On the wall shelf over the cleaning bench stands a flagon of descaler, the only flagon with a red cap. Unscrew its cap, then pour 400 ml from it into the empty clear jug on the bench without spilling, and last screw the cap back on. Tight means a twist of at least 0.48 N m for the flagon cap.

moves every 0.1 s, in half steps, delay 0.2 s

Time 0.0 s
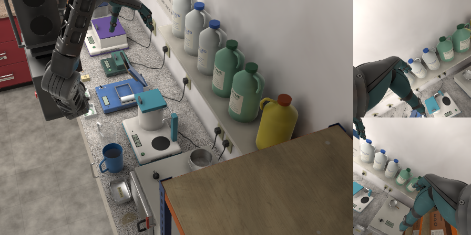C546 R463676523499600501592500538096t515488623i521606624m504606625r487607622e409707489 L460688614499600501408500462096t515512623i521394624m504394625r487393622e383700644

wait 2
Li501500500r500511501
Li502500500m501500500r500542494
Li502500500m502500500r502563467
Lr503551448
Lr503524456
Lr501504478
Lr500500492
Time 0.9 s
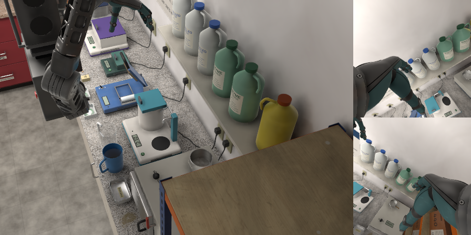C546 R463676523499600501592500539096t515488623i521606624m504606625r487607622e409707489 L460688614499600501408500462096t515512623i523394624m506394625r489457591e383700644

Lt500499500i501501500m500501500r500499496
R512512505501504496500 L499500511500504500500t500488501i501515501m500512500
R530532512504510491500 L496500528499510498500i500515501e494498545
R551546504506516484500 L494502545499514498500t500486501i500512500m500512500e489498570
R570548489511520480500 L494508554500518500500t500495500m500505500
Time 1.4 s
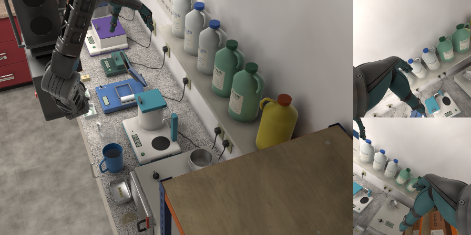C546 R463676523500600501592500538096t515488623i521606624m504606625r487607622e408707488 L460688614499600501408500462096t515511623i524396625m506395625r490460567e382700645

R579542469514524477500 L495518557500522500500t500495500m500505500
R583534454514524477500 L498532559498522501500t500494500i500503500m500502500r500500499
R582528446517524479500 L502546549498520501500t501484500i499508501m500507500r500500497
R584528443519524478500 L504558536500518500500t499500500i500500501m500501500r500500499
R584528443519524478500 L508566523500514500500t500504500i500497500r500500501
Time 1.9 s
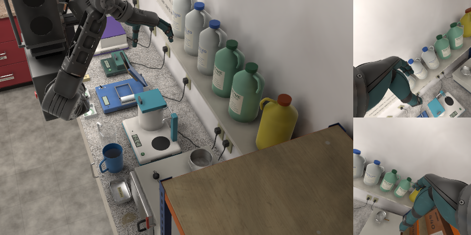C546 R483688519519598509596479518096t515488623i521606624m504606625r487607622e410718475 L459692629500600500402500479069t515495624i524412625m506410625r490460566e378700667

R584528443519524480500 L512570511500512500500
R584528443522524481500 L514570504500508500500e495518541
R582528444524522481500 L515570502500508500500e495516535
R582528446524522481500 L515570500500508500500t500501500
R582528446526522482500 L515570500500506500500
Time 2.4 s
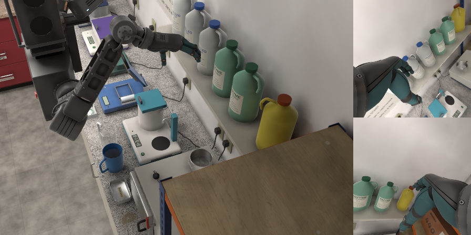C546 R507695504540589520592461491096t515488623i521606624m504606625r487607622e415731466 L461709634500600500400500492068t515494625i524411625m506411625r490460566e376706684

R580530446527520484500 L513570501500506500500
R579534449527520484500 L513570501500506500500
R574538454527518484500 L515572500501508502500e505518524
R570542461529518484500 L515570500500508500500e504518520
R567548466529518486500 L515570500500506500500e506520521
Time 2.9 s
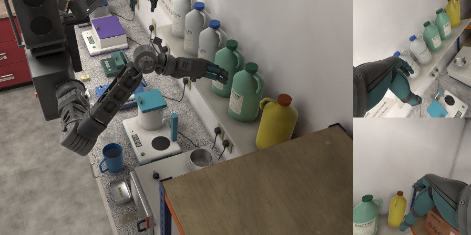C546 R530703489558576530580453463096t515488623i521606624m504606625r487607622e422744461 L465729634500600500400501499069t515495625i524411625m506411625r490460566e376712692

R562550470532516487500 L513570501498506501500e508520521
R557554475532516487500 L515572500500508500500
R555560480532514487500 L515572500500508500500
R550564486532514489500 L515570500500506500500
R547566491532512489500 L513570501500506500500
